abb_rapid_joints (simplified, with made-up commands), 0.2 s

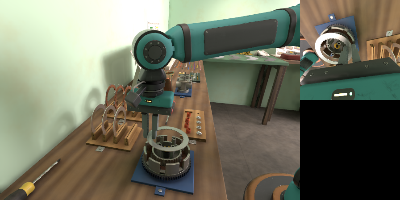R joints -30 11 87 0 82 113, 675 358 97, 0 0 -100, 99 13 0, 12. Camera 532 744 371, 32 -86 -39, -93 -36 1
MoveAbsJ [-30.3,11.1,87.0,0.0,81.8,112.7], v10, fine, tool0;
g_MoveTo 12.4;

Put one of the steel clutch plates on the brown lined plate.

MoveAbsJ [-30.3,11.2,88.6,0.0,80.1,112.8], v80, fine, tool0;
g_MoveTo 0.3;
